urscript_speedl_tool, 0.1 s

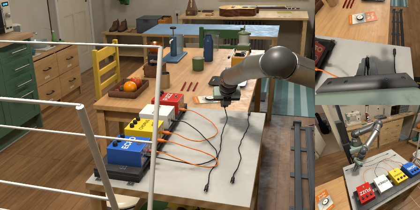R 273 635 1630, 3 74 67, 100 0 -5, 10. Base. Camera 712, -1 36 93, 100 4 0

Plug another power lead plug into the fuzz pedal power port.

speedl(in_tool([0.047, -0.102, -0.005, 0.67, 0.01, -0.80]), a=5)
rq_move(255)
set_base([0.000, 0.000, 0.00])
